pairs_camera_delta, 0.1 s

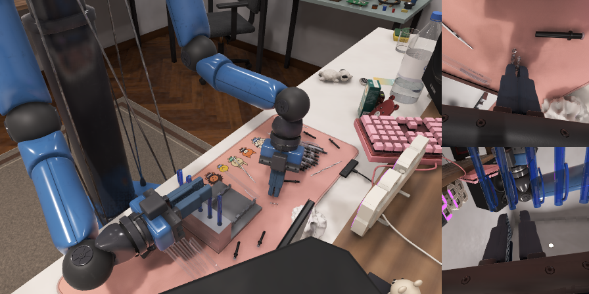R -36 79 610, 77 -47 44, -64 -50 59, 15. L 134 106 814, -10 89 44, 94 23 -26, 4. Base. Camera 1375, 1 -77 -64

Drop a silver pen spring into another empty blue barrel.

R: position x=-15 y=+6 z=+1 rotation rx=-4.7 ry=-5.7 rz=+3.5 | L: position x=-10 y=-13 z=-17 rotation rx=-6.4 ry=-0.3 rz=+6.1 grip=-4 | base forward=+0 left=+0 turn_left=+0.0
